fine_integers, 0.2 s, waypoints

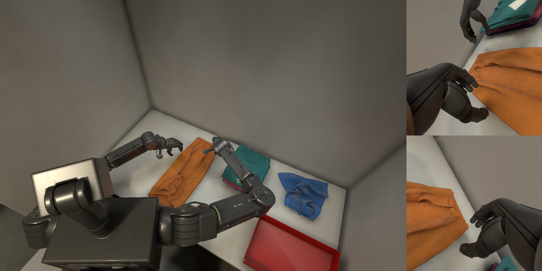R 566 -329 93, 9 1 -100, 100 4 9, 41, tips 13 13 105, 18 66 106, 3 66 106, -11 66 102, -23 68 92. L 542 -115 97, 5 -9 -99, -51 85 -10, 40, tips 13 -13 104, 18 -66 105, 3 -66 105, -11 -67 102, -24 -68 92. Base. Camera -119 -267 1069, 62 0 -78, -1 -100 -1
56589,-32943,9276,21314,22248,979,4059,1258,1264,10452,1804,6580,10567,349,6587,10567,-1084,6622,10221,-2315,6845,9213,54180,-11505,9703,-8271,30062,-1543,4046,1258,-1292,10420,1787,-6587,10526,295,-6610,10517,-1082,-6677,10203,-2360,-6778,9215,0,0,0

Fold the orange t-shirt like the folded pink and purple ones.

56442,-33140,9241,21685,21808,947,4060,1221,1305,10452,1801,6603,10568,352,6596,10563,-1081,6644,10223,-2324,6780,9209,55778,-12036,9644,-9321,29603,-1502,4069,1256,-1226,10420,1784,-6597,10528,298,-6619,10513,-1079,-6723,10205,-2352,-6743,9211,15,-8,-5
